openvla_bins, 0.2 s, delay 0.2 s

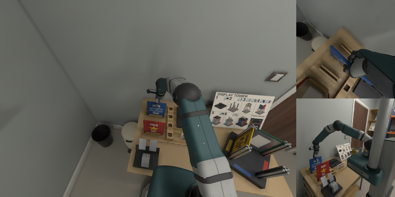R 69 77 945, -9 97 23, 12 -22 97, 0, tips 20 62 114, 23 70 92, 5 74 97. Base. Head 18 50. Camera 937, 0 -64 -77

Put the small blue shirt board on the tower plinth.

128 116 114 128 128 128 0 128 128 128 128 128 128 128 128 128 128 128 128 128 128
